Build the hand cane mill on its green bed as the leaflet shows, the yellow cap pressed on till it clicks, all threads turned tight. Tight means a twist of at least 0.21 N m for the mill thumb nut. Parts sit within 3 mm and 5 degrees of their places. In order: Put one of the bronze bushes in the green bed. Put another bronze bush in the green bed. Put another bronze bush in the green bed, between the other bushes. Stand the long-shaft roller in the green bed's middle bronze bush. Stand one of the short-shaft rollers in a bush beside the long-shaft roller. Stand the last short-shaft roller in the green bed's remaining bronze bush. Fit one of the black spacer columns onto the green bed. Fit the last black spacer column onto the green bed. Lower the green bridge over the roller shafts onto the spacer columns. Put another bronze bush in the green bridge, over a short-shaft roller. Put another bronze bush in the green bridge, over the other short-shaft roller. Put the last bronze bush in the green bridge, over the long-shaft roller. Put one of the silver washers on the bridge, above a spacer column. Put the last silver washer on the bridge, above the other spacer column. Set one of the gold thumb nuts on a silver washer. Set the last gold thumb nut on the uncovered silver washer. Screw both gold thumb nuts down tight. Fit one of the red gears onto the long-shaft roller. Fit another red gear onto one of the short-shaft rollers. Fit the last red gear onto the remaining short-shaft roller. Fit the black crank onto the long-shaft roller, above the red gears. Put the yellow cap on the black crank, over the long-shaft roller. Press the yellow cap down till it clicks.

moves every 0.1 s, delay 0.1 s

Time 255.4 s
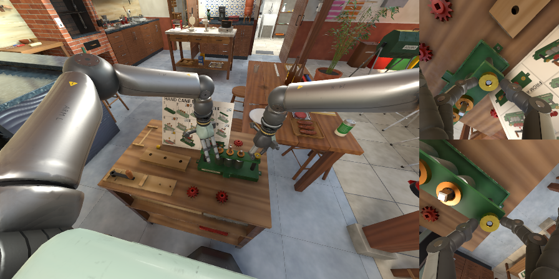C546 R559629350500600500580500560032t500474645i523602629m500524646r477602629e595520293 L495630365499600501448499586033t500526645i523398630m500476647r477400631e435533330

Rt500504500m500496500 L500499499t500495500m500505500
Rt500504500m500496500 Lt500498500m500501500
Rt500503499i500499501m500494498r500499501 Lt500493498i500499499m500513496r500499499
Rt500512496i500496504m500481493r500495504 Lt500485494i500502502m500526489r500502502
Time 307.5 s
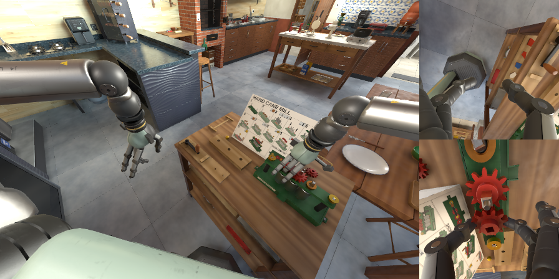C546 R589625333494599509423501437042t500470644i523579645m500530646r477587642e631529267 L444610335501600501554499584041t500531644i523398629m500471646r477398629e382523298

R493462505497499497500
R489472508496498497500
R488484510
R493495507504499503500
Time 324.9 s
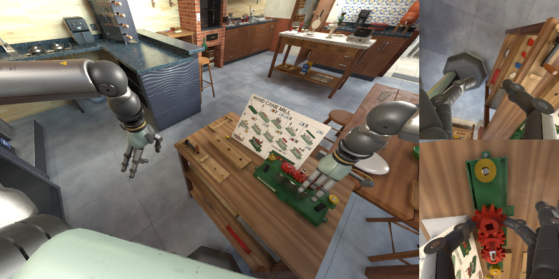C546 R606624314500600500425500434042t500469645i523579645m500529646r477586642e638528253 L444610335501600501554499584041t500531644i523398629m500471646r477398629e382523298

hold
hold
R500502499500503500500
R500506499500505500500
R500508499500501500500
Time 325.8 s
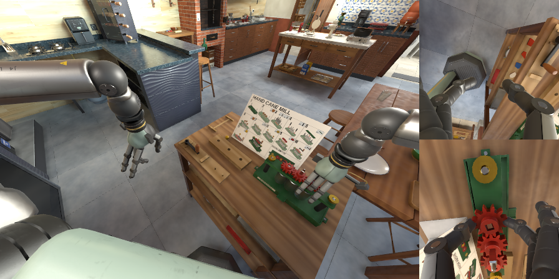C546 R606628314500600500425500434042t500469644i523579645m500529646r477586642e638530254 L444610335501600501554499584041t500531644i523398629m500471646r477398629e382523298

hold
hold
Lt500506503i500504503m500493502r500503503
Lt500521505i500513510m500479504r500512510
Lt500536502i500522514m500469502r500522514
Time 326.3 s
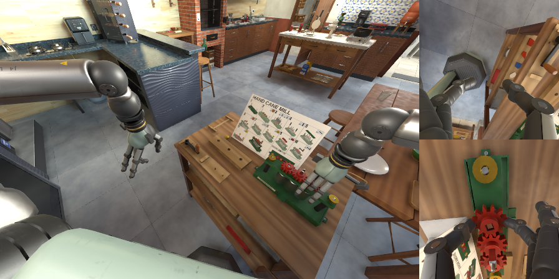C546 R606628314500600500425501434042t500469644i523579645m500529646r477586642e638530254 L444610335501600501554499584044t500532645i523398630m500470647r477398630e382523298

Lt500534499i500524514m500463498r500523514
Lt500528496r500518509
Lm500485497r500509504
hold
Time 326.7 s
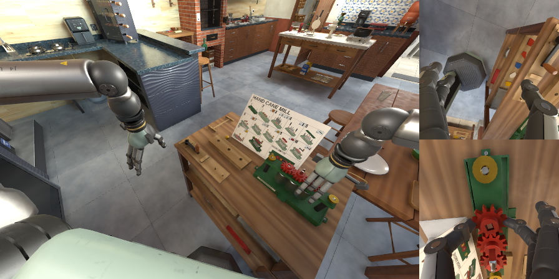C546 R606628314500600500425501434042t500469644i523579645m500529646r477586642e638530254 L444610335501600501554499584123t500570647i523424646m500429648r477423646e382523298

hold
Rt500514497m500478494r500502499 L508507512500502500500t500500499i500502500m500501499r500502500
Rt500505499m500492499r500501500 L516515525500504500500t500496499i500506500m500505499r500506500
Rt500499500m500501500 L522521535500505500500t500493500i500509500m500508500r500509500
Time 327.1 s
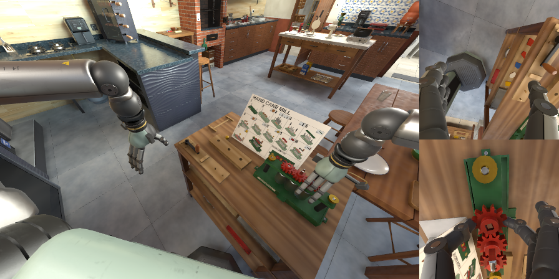C546 R606628315501600501425501434043t500469645i523579645m500530646r477587642e638530254 L446612339501600501556499583126t500574645i523427647m500428647r477427647e387523304

Rr500499500 L525523539500506500500t500491500i500510500m500509500r500510500
Rt500499500 L525524540500506500500t500490500i500510500m500510500r500510500e539502532
Rt500499500m500499500 L525525540500506500500t500491500i500510500m500510500r500510500e541505530
Rt500497500i500502499m500501500r500504497 L525525541501506499500t500493500i500510500m500511500r500510500e542509528
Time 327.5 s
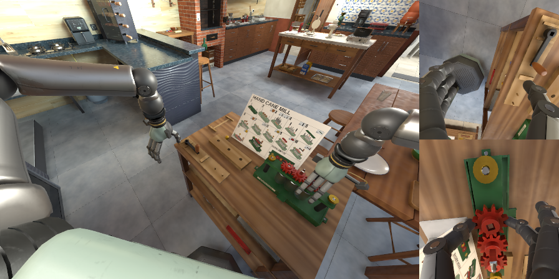C546 R606629314500600500425500434047t500468645i523579645m500533647r477582644e638530253 L456623356500600499563501578106t500563646i523440647m500440647r477440647e403524317

Rt500492500i500509495m500505500r500506496 L525524540501506499500t500494499i500511500m500511500r500511500e542514526
Rt500491500i500514492m500506500r500512492 L524524540501506499500t500494499i500511500m500511500r500511500e539523524
R499497498t500494500i500514492m500506500r500518487 L524526540501506500500t500493499i500511500m500511500r500511500e543528523
R499483498t500498500i500512491m500502500r500515490 L522528538501505500500t500492500i500511500m500512500r500511500e545526519
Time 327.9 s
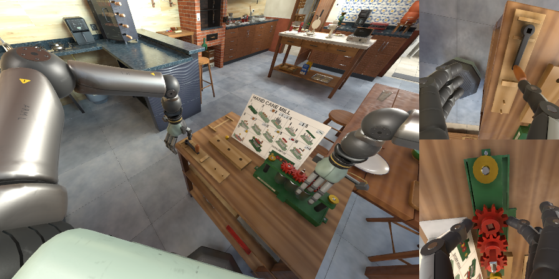C546 R606629314500600500425500434059t500461645i523589639m500537647r477585642e638530253 L466634374500600499570500572085t500556645i523453647m500453647r477453647e421532327

R498468495i500508494e498485494 L522530535501505499500t500491500i500512500m500512500r500511500e547527516
R492463480m500499500r500505496e501485484 L516528526501504499500t500490500i500512500m500512500r500512500e535530511
R486467466r500506495 L508523515t500490500i500512500m500512500r500512500e523528506
R485474465i500504496r500505495 L502513505t500490500i500511500m500511500r500512500
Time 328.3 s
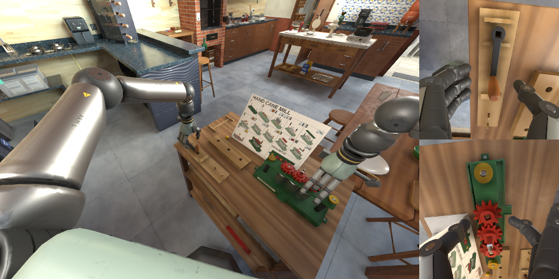C546 R603616308500600500425501434061t500460645i523598633m500539647r477597634e639525244 L474647388500600499574500567062t500547645i523467647m500467647r477466647e436544332

R488481473i500504497 L500502500t500490500i500506500m500505500r500506500
R493490485i500504496r500502498 L499499500501500500500t500489500i500504500m500504500r500505500
Rr500502498 L499500500t500488500i500502500
Ri500502498 Lt500495500m500501500r500501500
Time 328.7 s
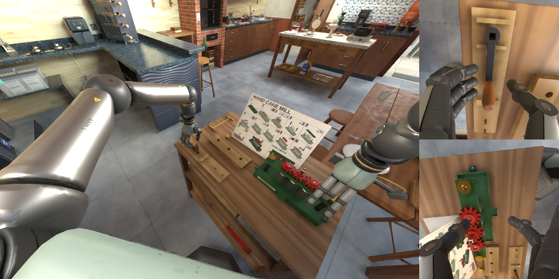C546 R600609300501600501425501434060t500460645i523601631m500538647r477599632e641525240 L475648389500600500574500567045t500537645i523474647m500474647r477474647e437544333

Lt500492498i500506499m500505499r500505499
Lt500498500i500501500m500501500r500500499
R499498498r500503498 Lt500496500
Lt500492498i500502499m500503499r500502499
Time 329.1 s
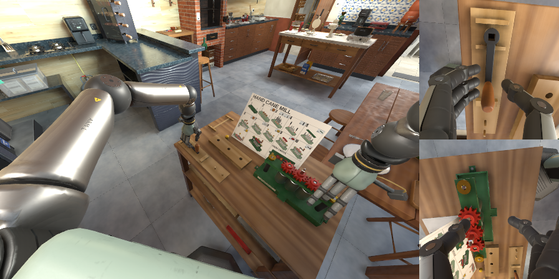C546 R600609299500600500425500434060t500460645i523603629m500538647r477598633e640524240 L475648389500600500574500567034t500529645i523478647m500477646r477478646e436544332

Rr500504496 L498498499t500483495i500508498m500508498r500508498
Lt500499500i500498500m500498500r500499500
Li500496501m500496501r500496501
hold
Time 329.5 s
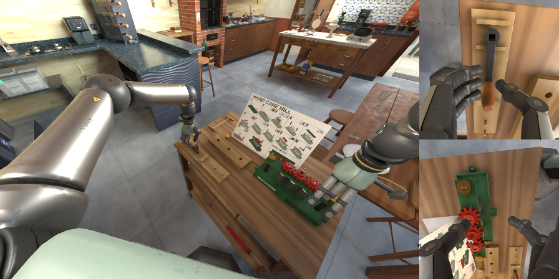C546 R600609299500600500425500434060t500460645i523603629m500538647r477602630e640524240 L475648389500600500574500567023t500520643i523480646m500480646r477480645e436544332

hold
L499507499504500503500t500502501
L499516499507499506500
L499521499508499506500
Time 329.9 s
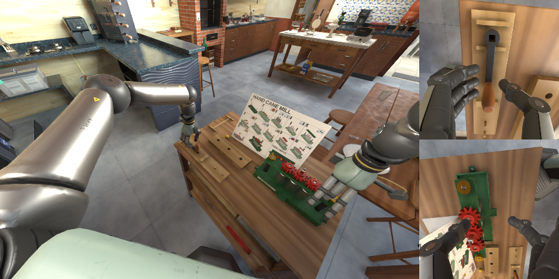C546 R600609299500600500425500434060t500460645i523603629m500538647r477602629e640524240 L475650389497600504574500567031t500525645i523476647m500477647r477476646e437545332

L499520500507499505500
L498519499505499504500
L499514499
L499508498500500500500
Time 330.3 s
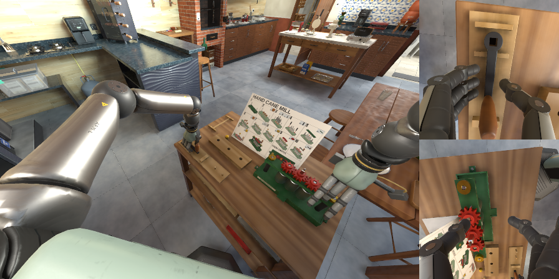C546 R600609299500600500425500434060t500460645i523603629m500538647r477602629e640524240 L474659390490599512573499568032t500526645i523476647m500477647r477476646e439549333

L499501499
hold
Lt500498500i500502500m500502500r500501500
L499499499t500495500i500505500m500505500r500504500
Lt500495500i500505500
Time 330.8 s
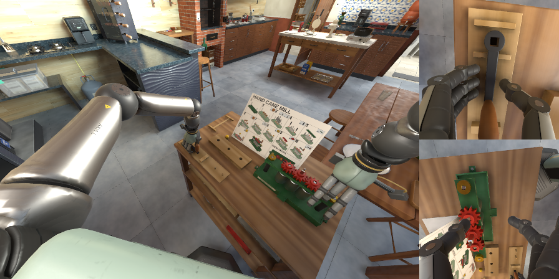C546 R600609299500600500425500434060t500460645i523603629m500538647r477602629e640524240 L474660390490599512573499568030t500525645i523477647m500477647r477476646e439550333

Lt500495500i500505500m500505500r500504500
Lt500495500i500505500m500505500r500504500
Lt500495500i500505500m500505500r500504500
Lt500495500i500505500m500505500r500504500
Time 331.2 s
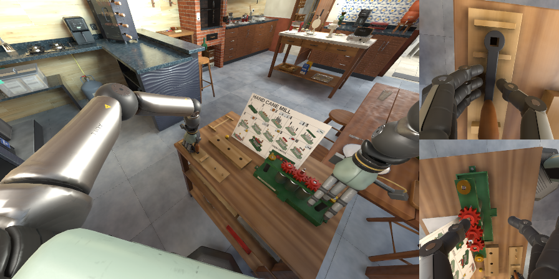C546 R600609299500600500425500434060t500460645i523603629m500538647r477602629e640524240 L474660390490599512573499568018t500519645i523483647m500483647r477481646e439550333

Lt500495500i500505500m500505500r500504500
Lt500499500i500505500m500502500r500504500
Li500500499m500500499r500504501
Lt500500499i500500499r500505500
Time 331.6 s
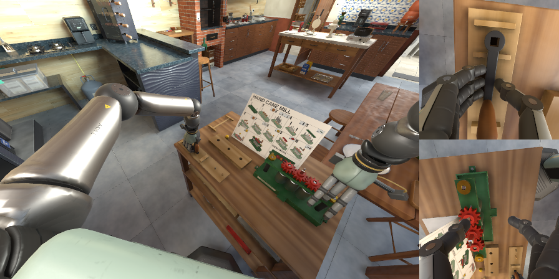C546 R600609299500600500425500434060t500460645i523603629m500538647r477602629e640524240 L474660390490599512573499568014t500517646i523487647m500486647r477485647e439550333

Lt500490496i500505498m500505498r500503498
Lt500481492i500511497m500510497r500506497
Lt500475488i500514495m500513495r500509495
Lr500510496
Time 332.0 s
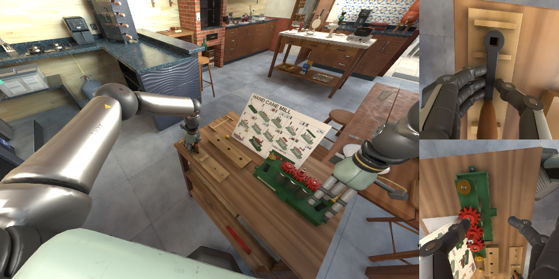C546 R600609299500600500425500434060t500460645i523603629m500538647r477602629e640524240 L474660390490599512573499568011t500516645i523488647m500487646r477486646e439550333

Lm500513495r500511495
Lt500478489
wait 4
L499500500
hold
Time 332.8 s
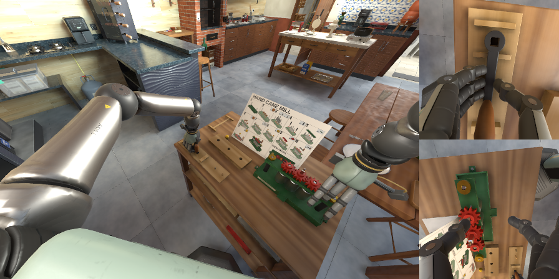C546 R600609299500600500425500434060t500460645i523603629m500538647r477602629e640524240 L474660390490599512573499568010t500515644i523488647m500487646r477486646e439550333

hold
L500484498
L501469496499498499500
L507460487496491495500
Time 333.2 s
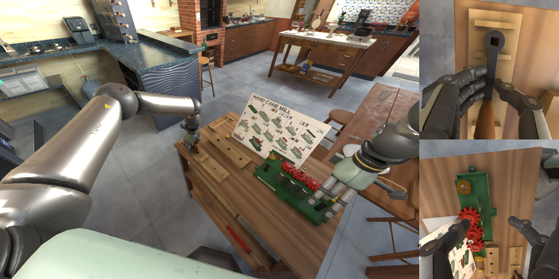C546 R600609299500600500425500434060t500460645i523603629m500538647r477602629e640524240 L474656389490599512573499568010t500515644i523488647m500487646r477487646e437546332

L513460476492484492500
L515460472492481492500
L517460471494480494500
L518461470497479497500e494481496
